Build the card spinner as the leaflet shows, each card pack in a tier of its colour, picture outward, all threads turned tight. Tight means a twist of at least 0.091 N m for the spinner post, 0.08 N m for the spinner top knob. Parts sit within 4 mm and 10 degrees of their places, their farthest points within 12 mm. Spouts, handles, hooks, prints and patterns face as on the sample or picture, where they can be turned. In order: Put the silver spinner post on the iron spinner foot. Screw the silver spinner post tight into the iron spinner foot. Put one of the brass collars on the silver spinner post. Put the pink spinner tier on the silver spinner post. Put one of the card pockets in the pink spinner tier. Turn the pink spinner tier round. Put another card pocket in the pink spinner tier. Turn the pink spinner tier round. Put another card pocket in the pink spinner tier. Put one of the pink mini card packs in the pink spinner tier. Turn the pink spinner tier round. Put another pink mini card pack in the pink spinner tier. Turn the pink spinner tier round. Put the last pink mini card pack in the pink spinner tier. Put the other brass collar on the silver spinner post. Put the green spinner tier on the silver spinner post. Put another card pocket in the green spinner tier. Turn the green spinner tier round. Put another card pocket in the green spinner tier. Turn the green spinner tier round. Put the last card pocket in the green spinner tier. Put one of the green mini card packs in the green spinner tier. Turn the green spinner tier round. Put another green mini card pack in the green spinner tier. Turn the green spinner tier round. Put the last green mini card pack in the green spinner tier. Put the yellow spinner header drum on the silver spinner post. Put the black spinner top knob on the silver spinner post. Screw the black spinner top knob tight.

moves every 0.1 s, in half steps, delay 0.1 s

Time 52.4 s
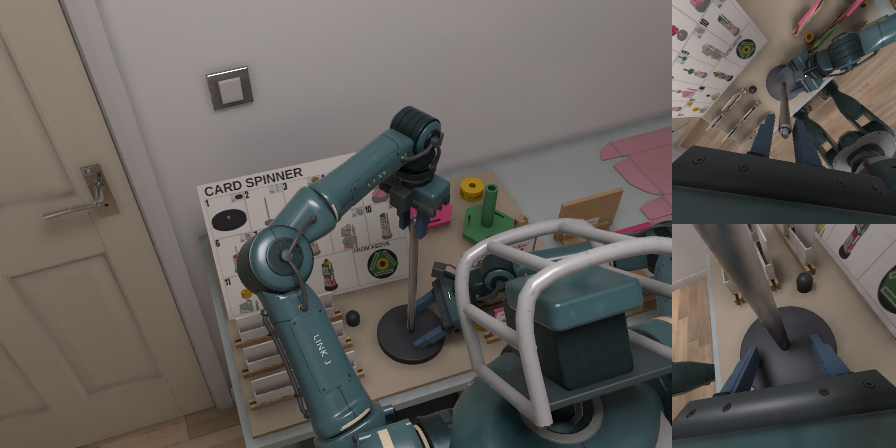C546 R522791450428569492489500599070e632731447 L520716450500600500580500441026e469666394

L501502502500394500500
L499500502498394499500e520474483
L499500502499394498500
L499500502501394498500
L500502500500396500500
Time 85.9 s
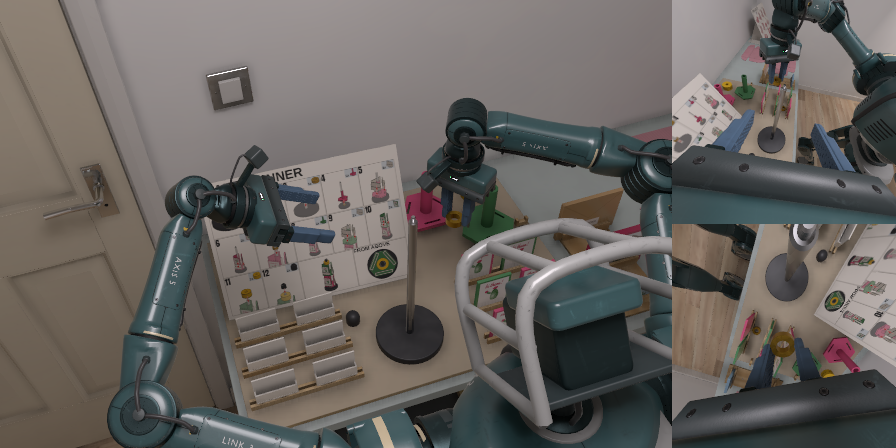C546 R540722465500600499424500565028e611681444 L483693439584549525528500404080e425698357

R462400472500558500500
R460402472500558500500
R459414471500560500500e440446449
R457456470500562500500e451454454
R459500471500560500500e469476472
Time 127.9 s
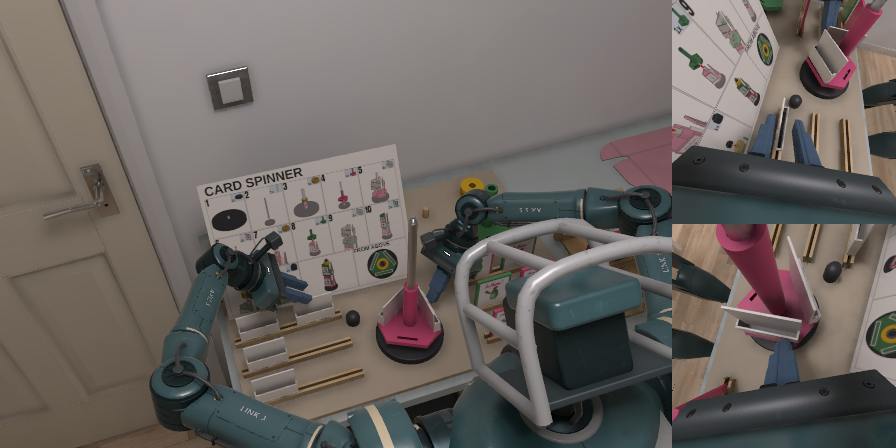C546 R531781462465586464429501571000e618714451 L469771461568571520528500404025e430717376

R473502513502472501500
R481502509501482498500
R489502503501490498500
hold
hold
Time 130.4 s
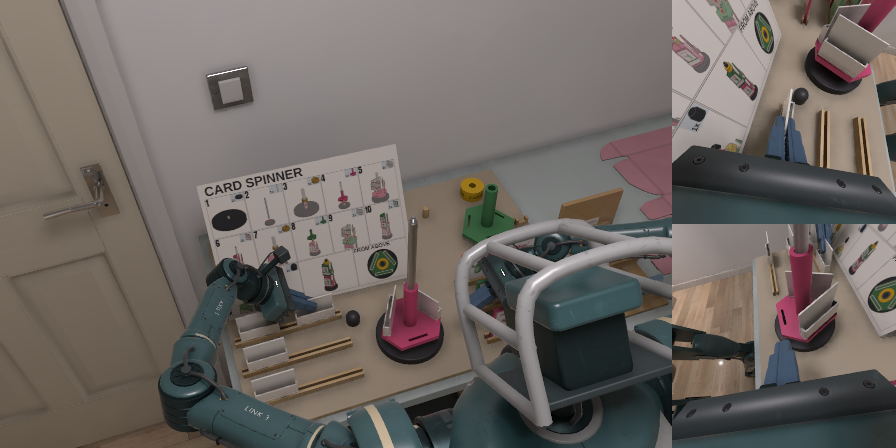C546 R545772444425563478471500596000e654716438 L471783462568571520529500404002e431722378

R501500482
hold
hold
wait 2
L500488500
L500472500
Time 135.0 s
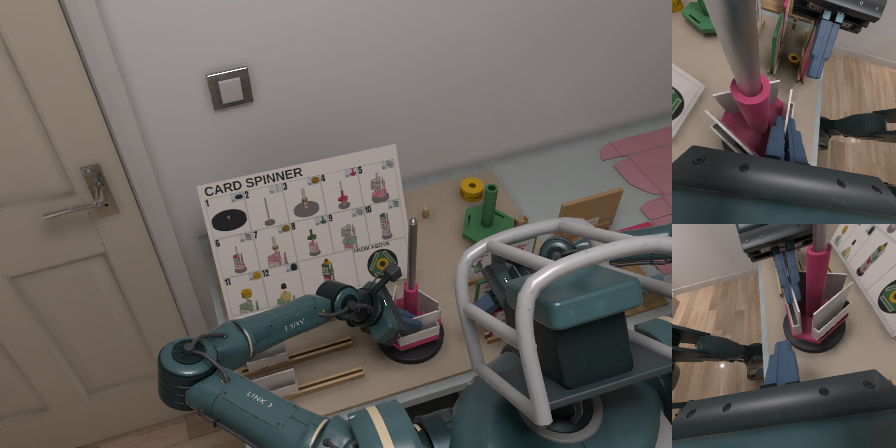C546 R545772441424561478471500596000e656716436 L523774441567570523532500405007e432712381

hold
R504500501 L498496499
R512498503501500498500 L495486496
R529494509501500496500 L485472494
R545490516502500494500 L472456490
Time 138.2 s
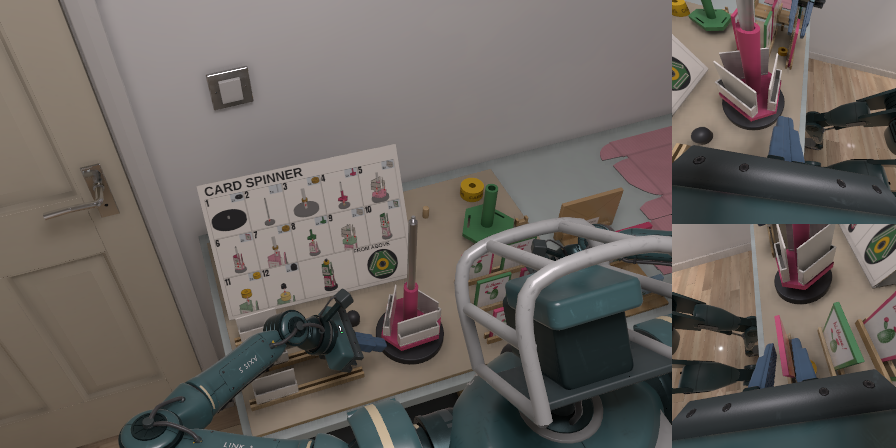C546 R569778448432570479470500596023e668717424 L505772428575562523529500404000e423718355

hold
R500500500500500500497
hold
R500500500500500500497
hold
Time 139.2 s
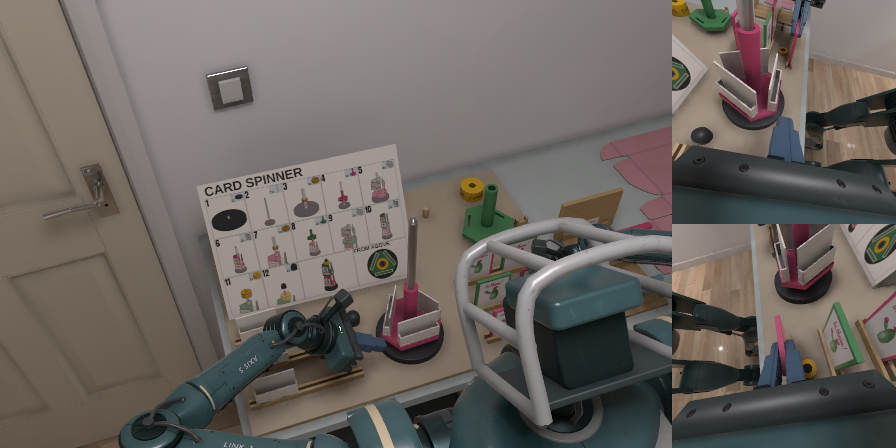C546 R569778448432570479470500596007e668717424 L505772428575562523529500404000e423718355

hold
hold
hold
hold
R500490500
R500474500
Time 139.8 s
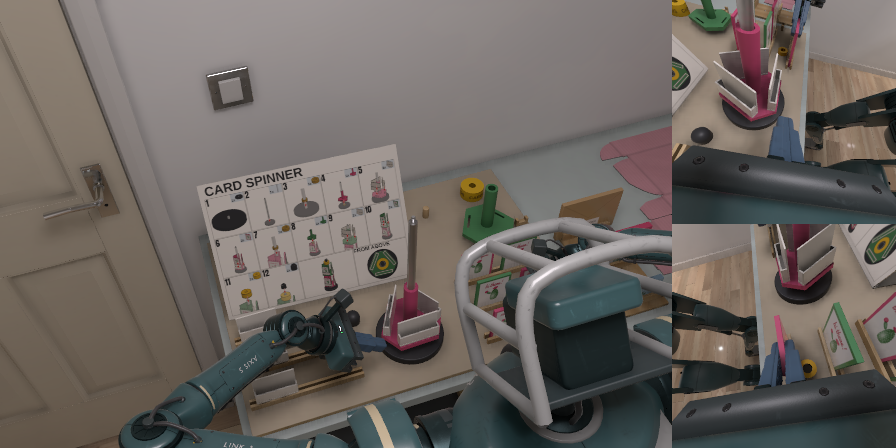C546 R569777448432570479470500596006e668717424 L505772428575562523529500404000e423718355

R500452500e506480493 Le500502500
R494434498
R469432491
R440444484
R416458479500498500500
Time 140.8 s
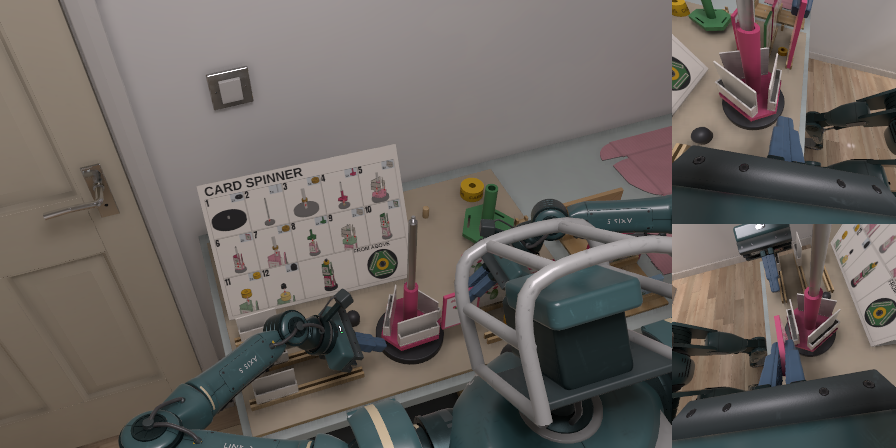C546 R541756442433571478469500595006e652705439 L505772428575562523529500404000e423718355

R434500491
R437504494
R452504494e453488517
R468502497
R486500498
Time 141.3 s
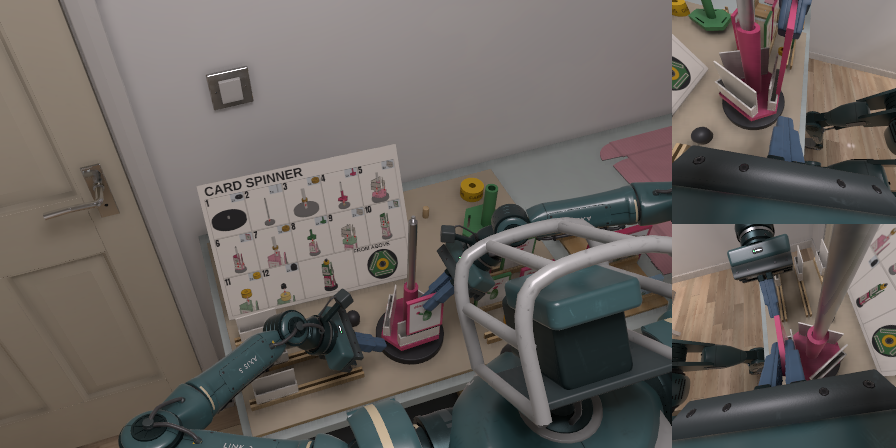C546 R525756440433571478469500595006e635702446 L505772428575562522529500404000e423718355

R496500499
hold
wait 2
R498502506
R497506510
R497510510
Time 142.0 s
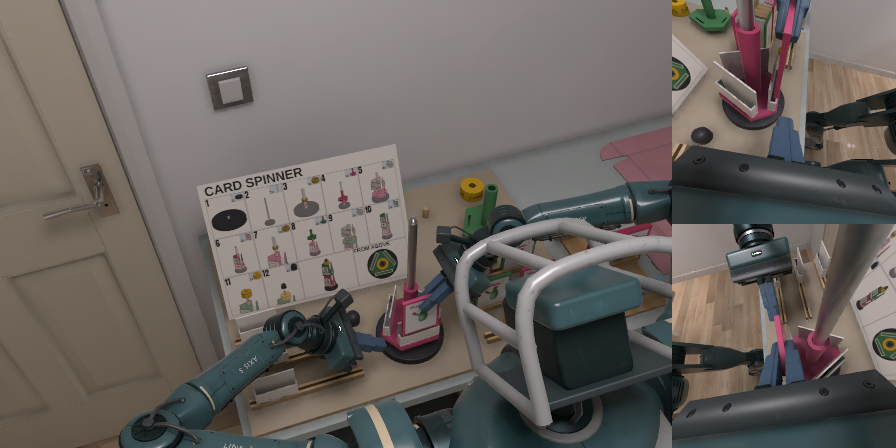C546 R524756440433571478469500595006e633702447 L505772428575562523529500404000e423718355

R498512506
R497512503
R499514502
R501518498
R501520496
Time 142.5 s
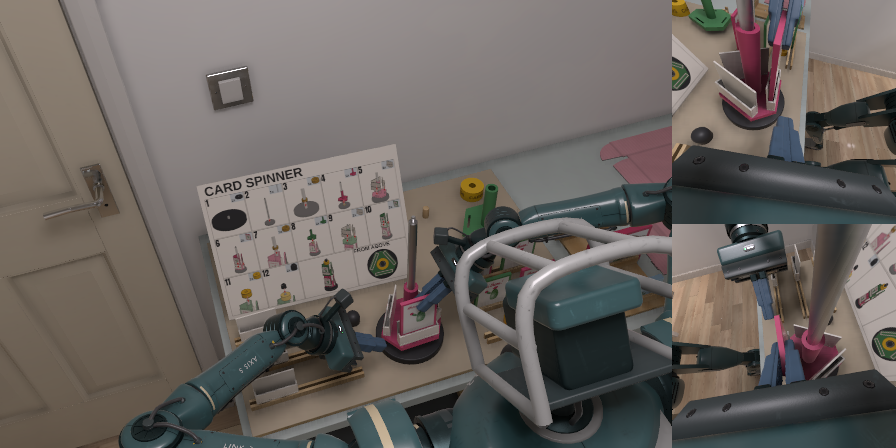C546 R523760442433571478469500595006e632704447 L505772428575562523529500404000e423718355

R501518496
R501516498
R501510498
hold
hold
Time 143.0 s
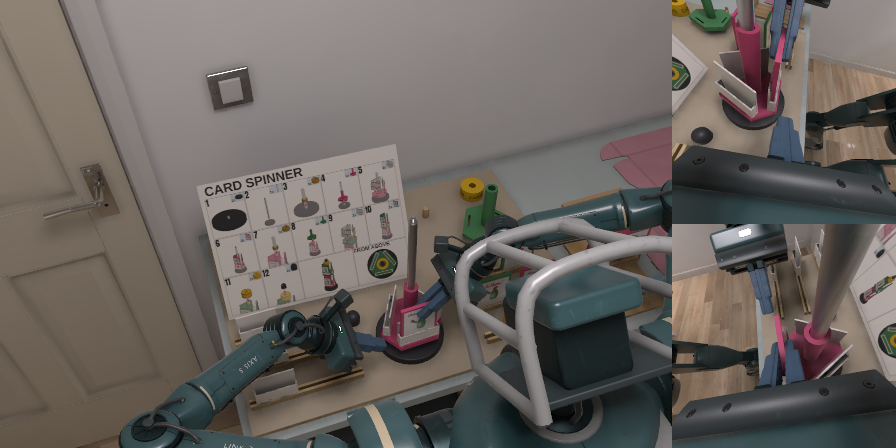C546 R523764441433571478469500595006e632706448 L505772428575562523529500404000e423718355

hold
hold
R500500500500498500512
hold
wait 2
R504496501
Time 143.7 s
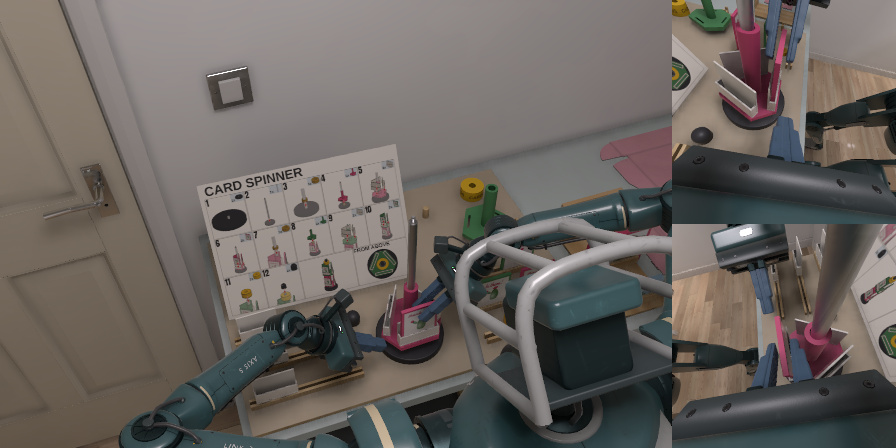C546 R523764441433571477468500595018e632706448 L505772428575562523529500404000e423718355

R508486502
R517470505
R530454511
R553456520 L498502506499500502500
R575474528 L495506517499502504500
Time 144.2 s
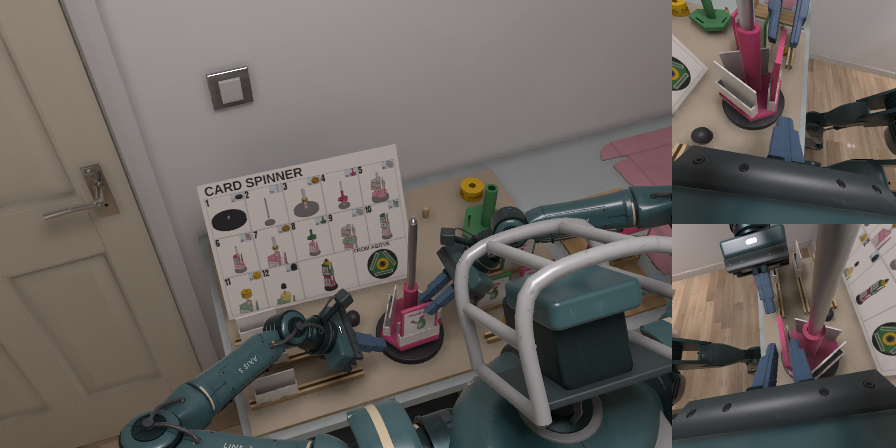C546 R527758442433571478468500595018e636704446 L505772428576562523529500404000e423718355

R589494539500502500500e576512462 L489514536497504510500e509492540
R593510546e573518459 L482522559496506513500e517490563
R593520551500502500511e564522459 L478526575495508517500
R593524553 L476528581496508520500
R593524553 L486528569497506518500
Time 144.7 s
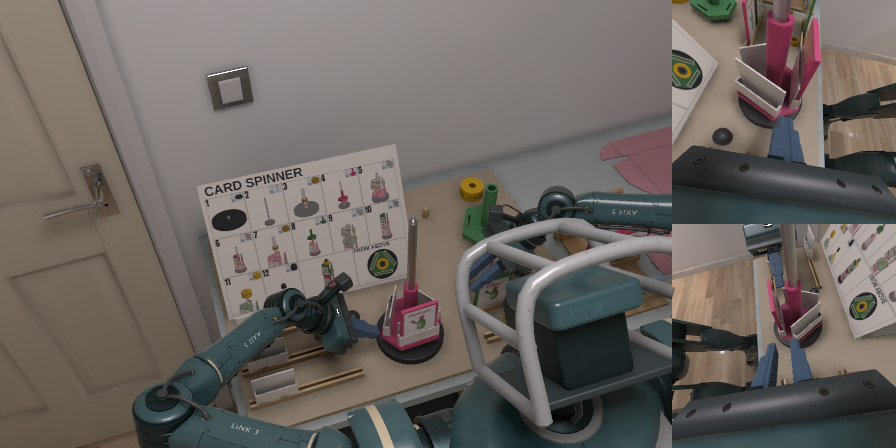C546 R550757452432571478470500595020e655708436 L502776440570569517524500403000e426717368

R591524552 L503528547498506514500
R591524552500502500500 L518524518497504510500
R591524552 L523516494499500504500
R586522548501502498500e519504478 L523508478502496501500
R575520543501502498500 L519504470500492500500
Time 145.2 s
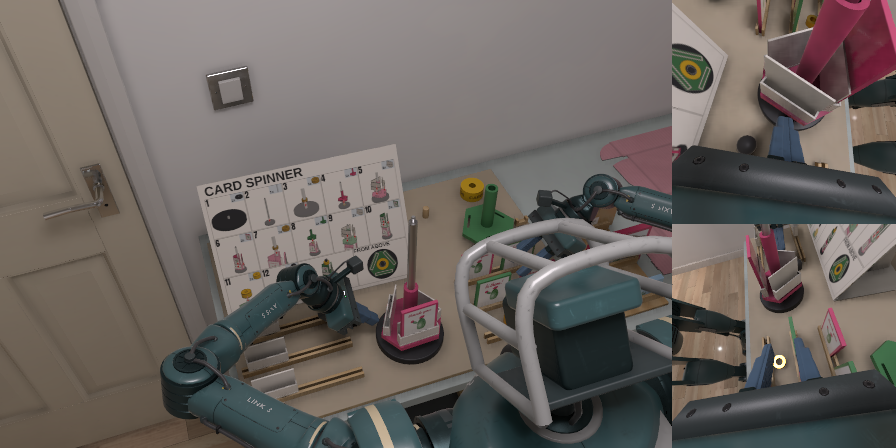C546 R575763466432570479470500596029e666714427 L503782450563577512520500402000e432718380

R559516534 L518500466500488500500
R539512522 L522500461500482500500
R521504513 L527500458500478500500
L533500460500476500500e497468491
L537500465500476500500e505460506
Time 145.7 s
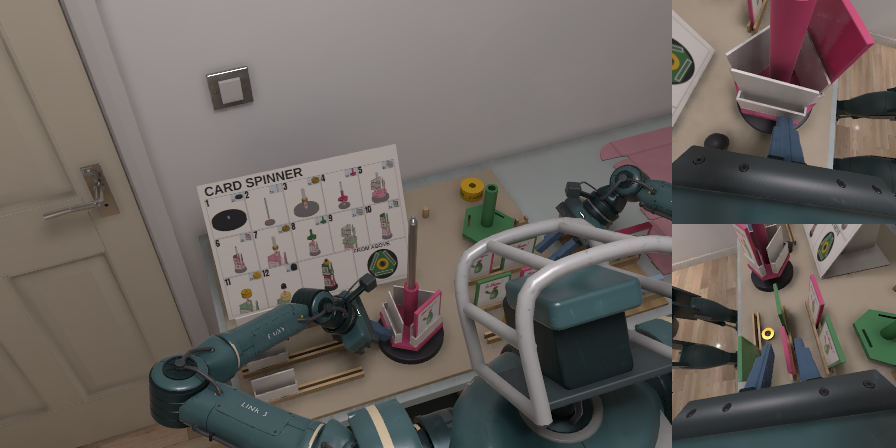C546 R589766474432570479471500596029e668715425 L509783440560577521533500406000e429714375

L542500471500476500500e510470515
L546500478498476499500e511496520
L550500488498474499500e515522527
L549500502498470499500e519536535
R500500500 L550500515500468500500e521542542
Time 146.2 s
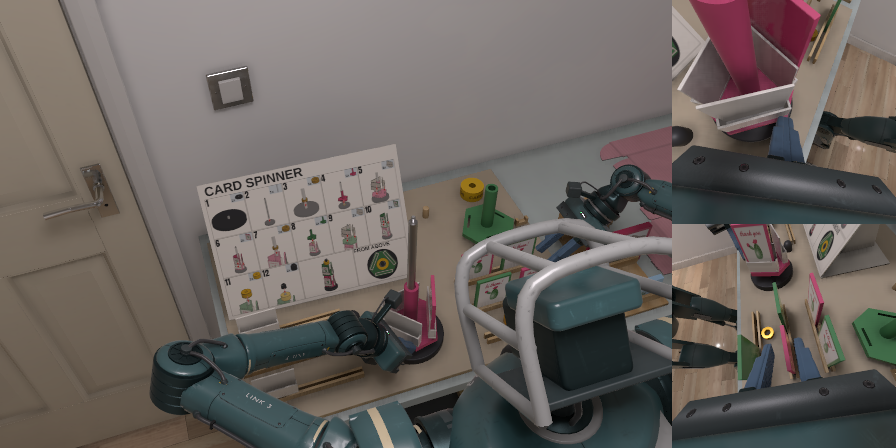C546 R589767474432571480471500596029e668715425 L521783433554577534553500415000e431710379

L542500519500472500500
L532500520501478498500
L519500514501486498500
L508500507
L501500502502498501500
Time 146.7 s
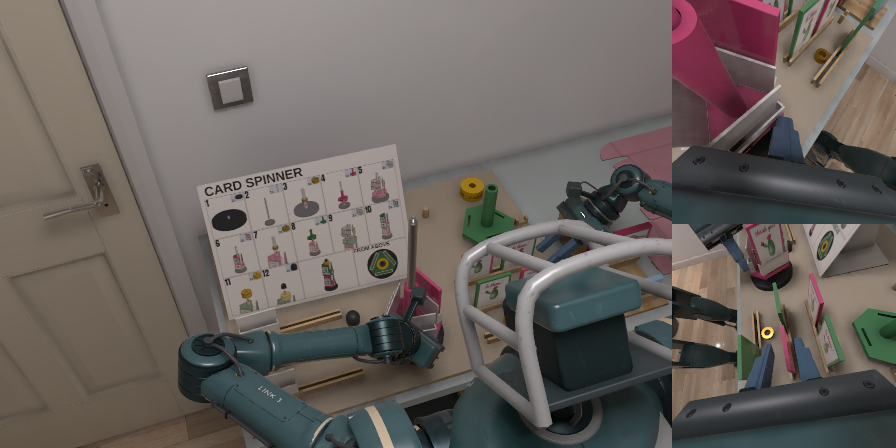C546 R589767474432571480471500596029e668715425 L531783437546577545570500429000e437719388

hold
hold
hold
R498510499 L501496488
R496522499 L501490475500502500500
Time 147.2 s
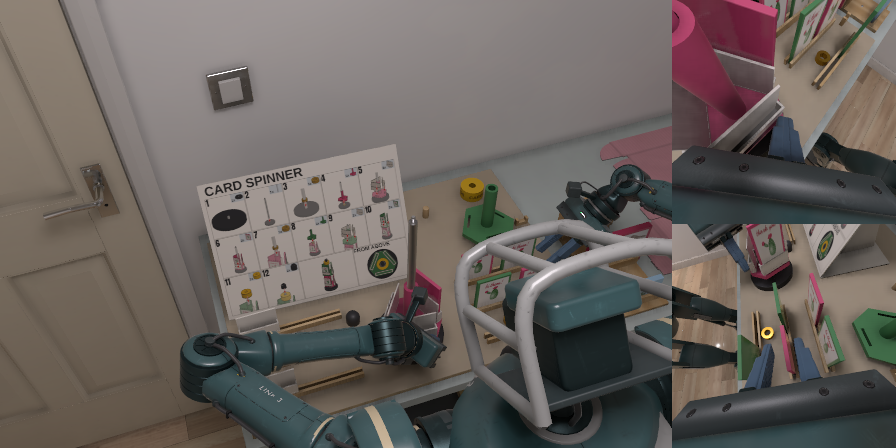C546 R589767474432571480471500596029e668715425 L531783437545576546571500429000e437720388

R494536498e496502505 L485482464501512496500
R494544498 L468476461504522493500
R494534498 L462478472505524491500
R499520498 L464484487505522491500e475458449
R500510500 L466488496504520493500e487452465
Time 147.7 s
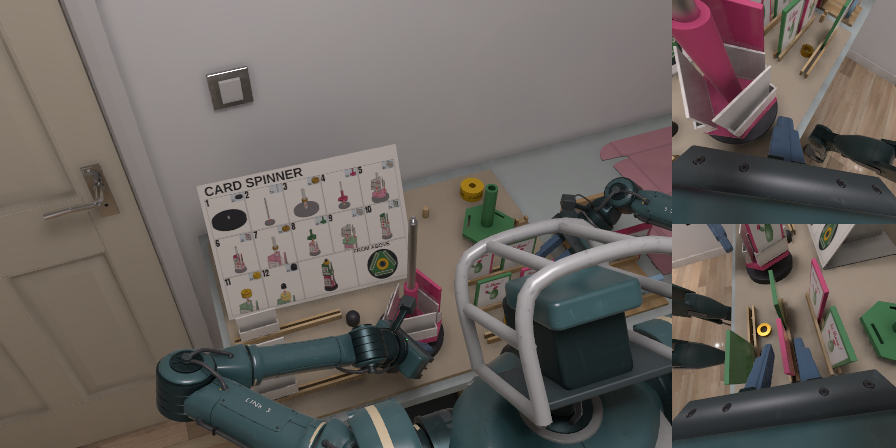C546 R588775473432571479471500596029e667717426 L526778429554573541561499421000e430715377

R500508500 L465488500504518493500e492452471
R498508499500500500497 L464488502504518493500e489468467
R498508499500500500496 L462488501504520493500e482506455
L461488499504522493500e480538448
R500498500500500500497 L459488496504522493500e480548446
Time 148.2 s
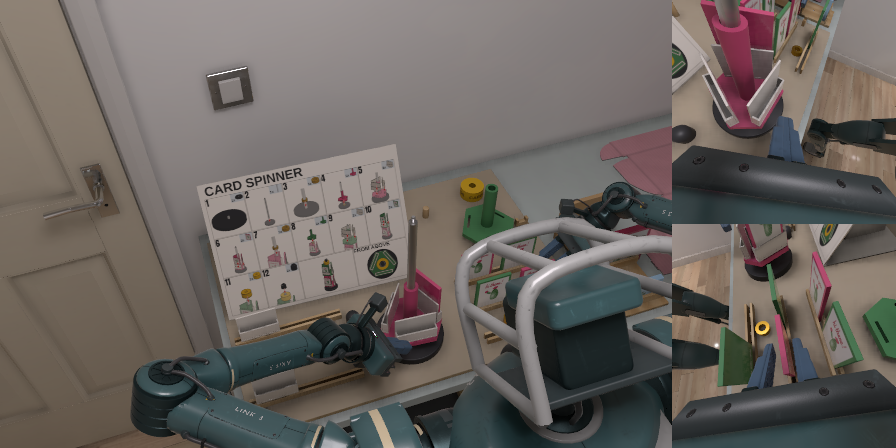C546 R588778473432571480471500596025e667718426 L516775429565568534547499412000e426707367

L461488497506522493500e484546454
R500500500500500500497 L466488496506520493500e494534465
L472490496504516495500
R500500500500500500497 L484494497501510496500
L494498498501504498500
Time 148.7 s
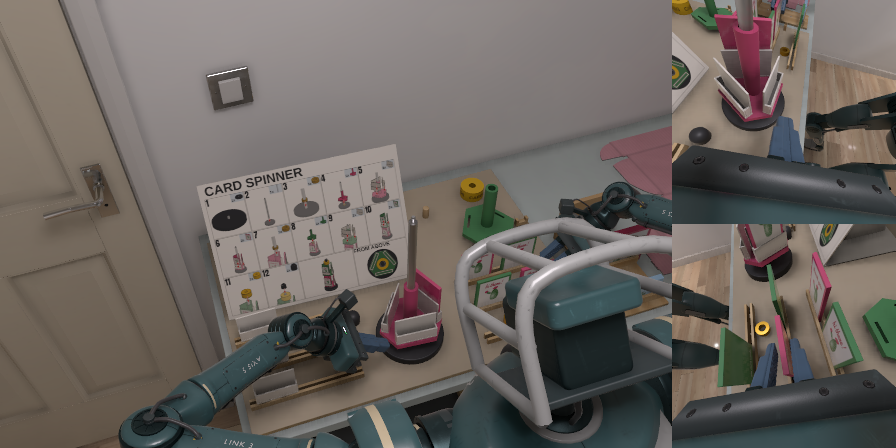C546 R587777473432571479471500596019e667717426 L506772428575562524530500405000e423717356

R502500501500500500497 L500500500
hold
R500500500500500500497
hold
R500500500500500500497
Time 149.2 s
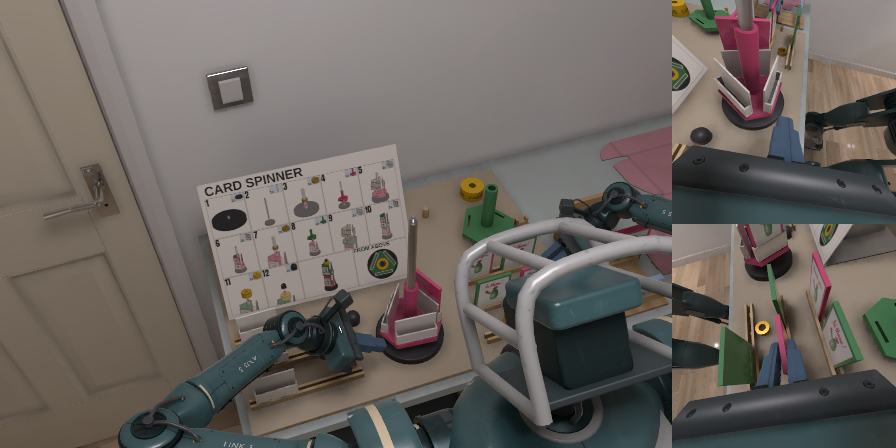C546 R588777473432571479471500596010e667717426 L505772428576561523528500404000e423717355

hold
R500498500
R500488500
R498472499
R497446497
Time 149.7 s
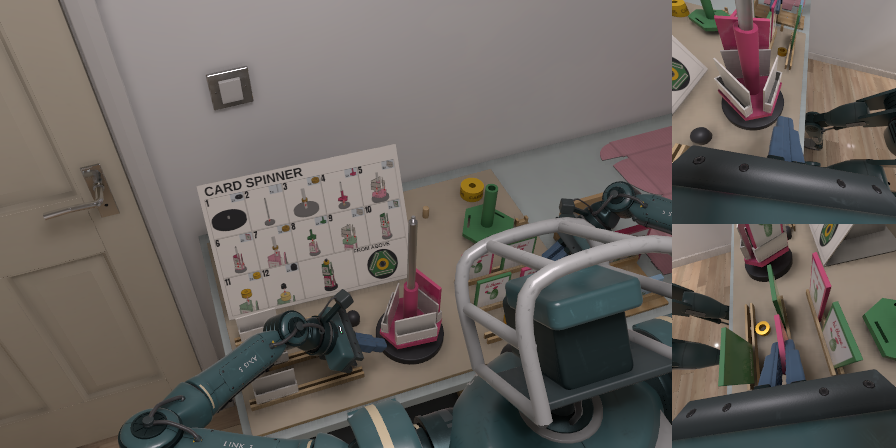C546 R588776473432571479471500596007e667717426 L505772428576561522528500404000e423717355

R490426491
R467434471500502500500
R438456448
R421474435500504500500
R417482429e494486507
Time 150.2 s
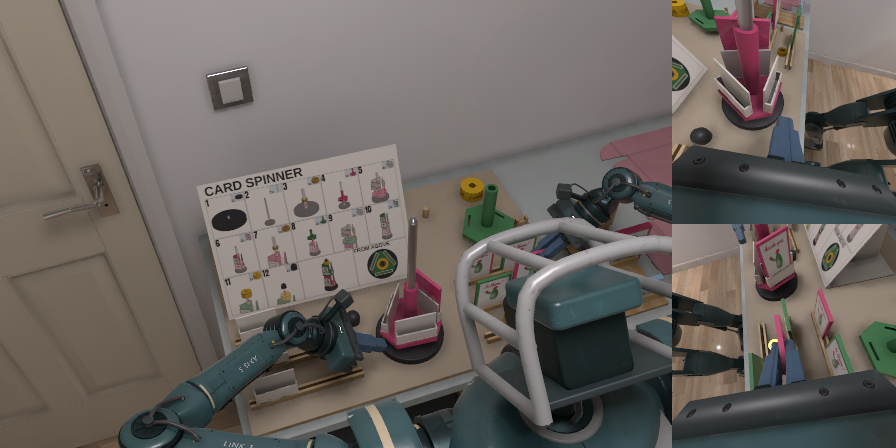C546 R580762467432571480472500596006e668714424 L505772428576561522528500404000e423717355

R415486427499504502500e482482518
R417488429499504502500
R417488429500504500500
R417488429500504500500
R414488431498504501500
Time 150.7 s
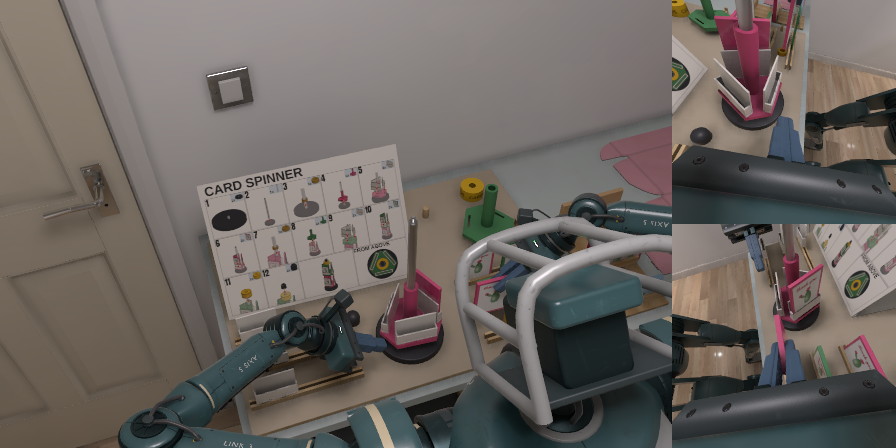C546 R558758449432571483476500597006e664710429 L505772428576561522528500404000e423717356

R414488439498504501500e436466546
R418494459
R424498482500502500500
R427502506
R432504518
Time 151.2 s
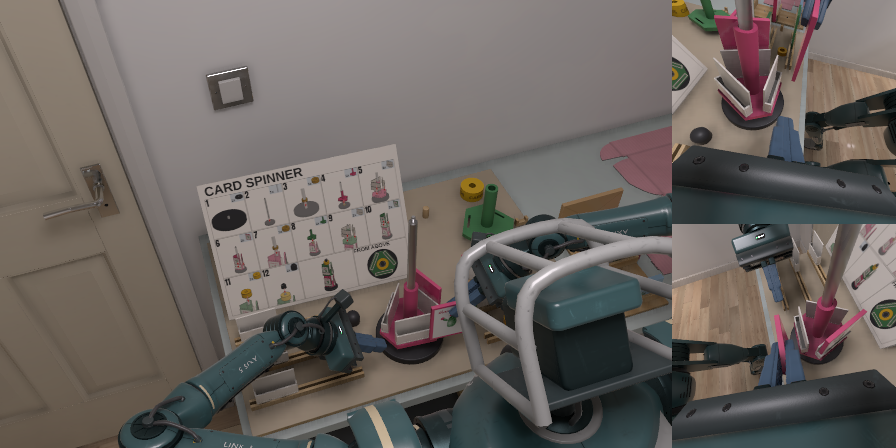C546 R535756436431571485479500598006e646702441 L505772428576561522528500404000e423717355

R446504520
R463502514
R481500509
hold
hold
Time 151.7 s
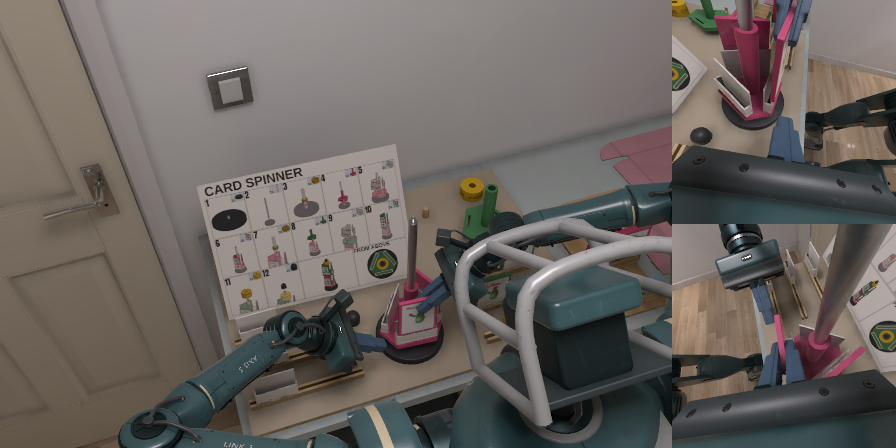C546 R522757440431571485479500598006e633702447 L505772428576561522528500404000e423717355

hold
hold
R501502504
R502502509
R499506510
R500510508
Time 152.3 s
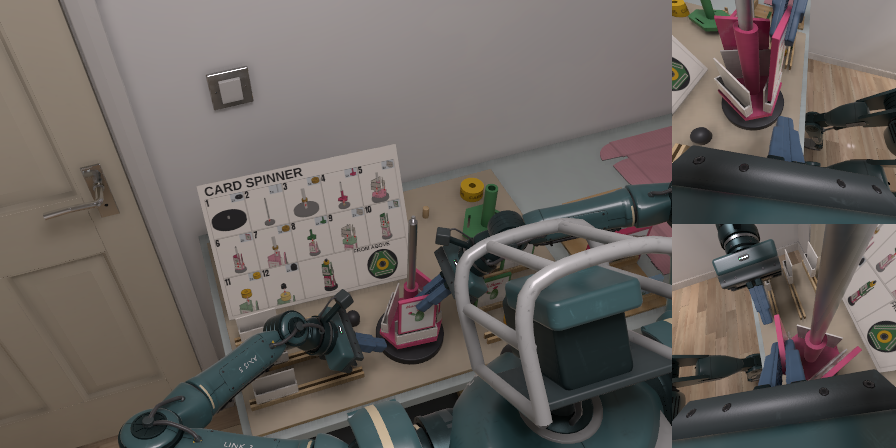C546 R523757441431571485479500598006e634703447 L505772428576561522528500404000e423717355

R499512504
R500514500
R501518498
R501520496
R501518496e498502501
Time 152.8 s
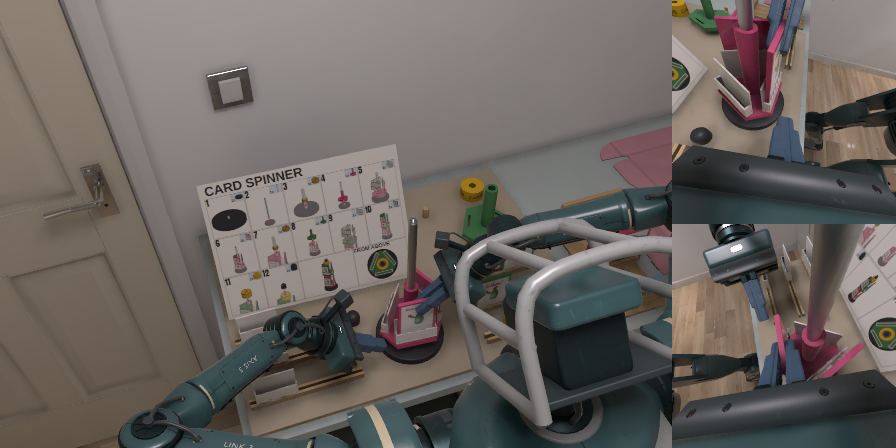C546 R523761441431571485479500598006e633705447 L505772428576561522528500404000e423717355

R501514496e496498501
R501508498
hold
hold
R500500500
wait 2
R500500500500500500511
hold
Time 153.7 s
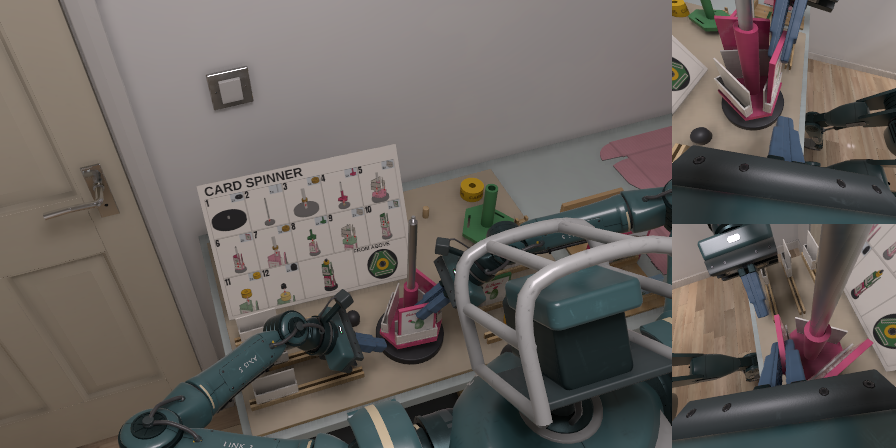C546 R523764441431571485479500598006e633705448 L505772428576561522528500404000e423717355

hold
hold
R502494501
R506486502
R518472503
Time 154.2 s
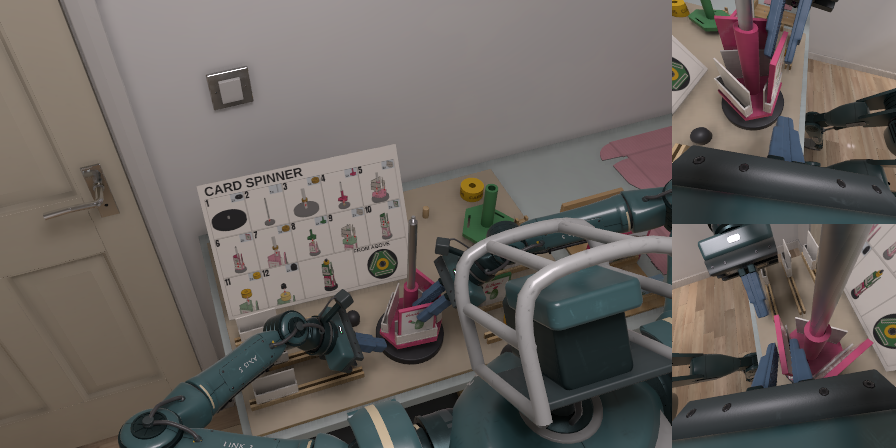C546 R523763441431571485479500598017e633705447 L505772428576561522528500404000e423717355

R533456508
R551456517 L498502508
R571474529 L494506519499502504500
R577496550500498500500 L491512537498504506500
R568516572500496500500 L484520560498506508500
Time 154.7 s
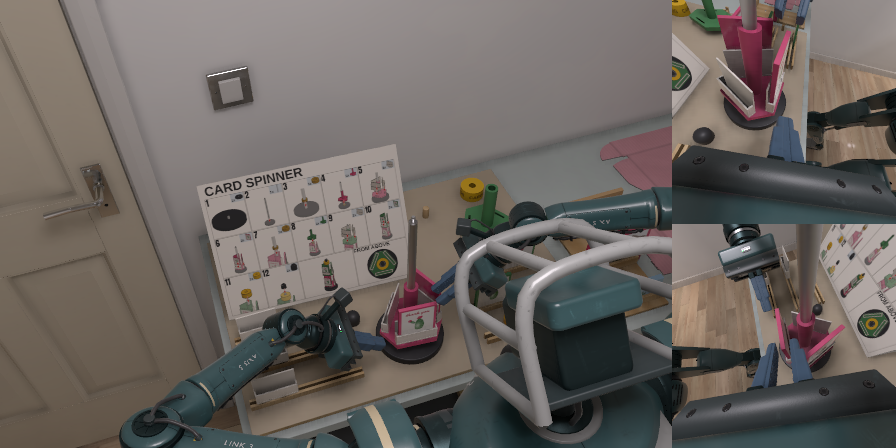C546 R534755444431571485479500598017e645705442 L505772430575562522528500404000e423717357

R556526585500496500511 L480526575497506510500
R551530590500496500500e510522495 L478528583497508512500
R551530590500496500500 L484528575499506510500e530504574
R550528592500494500500 L497526560500506508500
R546526584 L509522532500504506500
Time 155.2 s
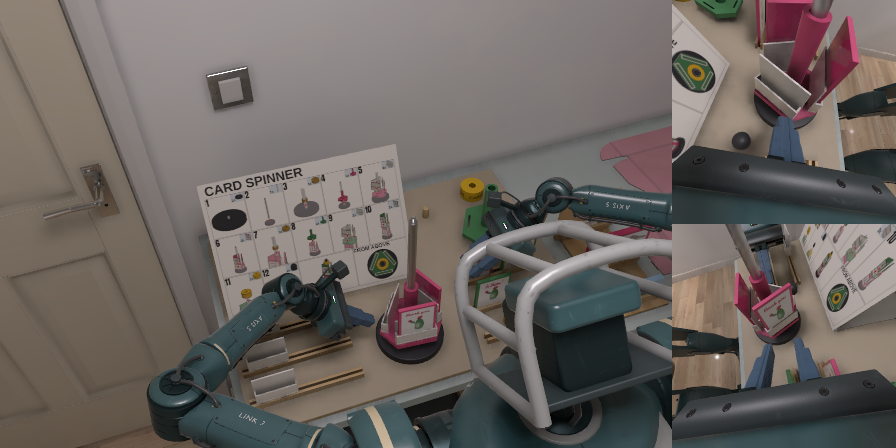C546 R550761466431570482475500597028e652712439 L501779449571569516522500402000e429720375

R541524575501496498500 L521520500
R531520557502496499500 L523512480499498502500
R520512537 L517504472500496500500
R513508520500500500500 L514500467500492500500
L516500459500482500500
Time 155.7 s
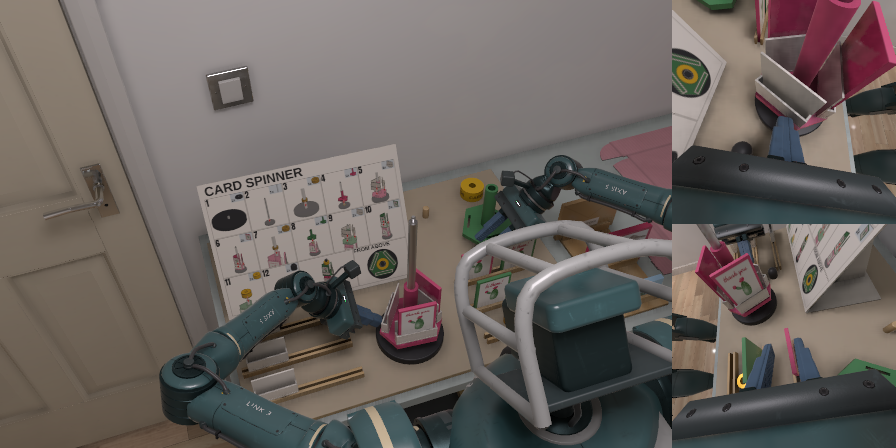C546 R560766484432571480471500596028e648717441 L505783449569571515521500402000e431720379

L523500457500474500500
L527500458500472500500
L530500463500472500500
L532500470500474500500e505464506
L535500475498476499500e507476512
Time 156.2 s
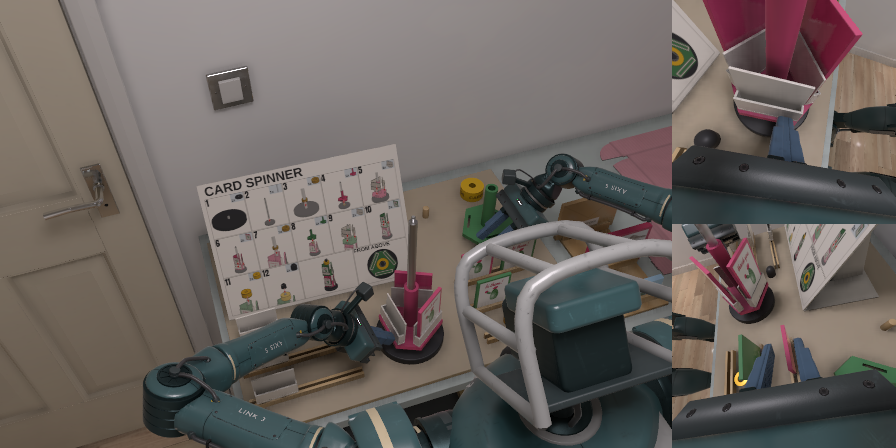C546 R561767485432571480472500596028e648717441 L510783439564571530542501409000e428713372

L535500479498478499500e505496512
L536502484498480499500
L536502490500476500500
L540502499500470500500
L543500511500464500500
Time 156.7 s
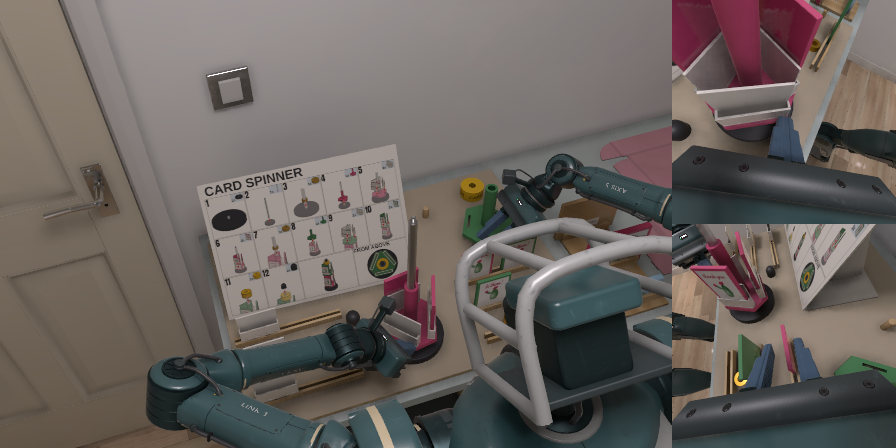C546 R561767485432571480472500596028e648717441 L520783433556571542559500420000e429716374

L546500520500462500500
L541498525502464499500
L529498521502472499500
L516500515500482500500
hold
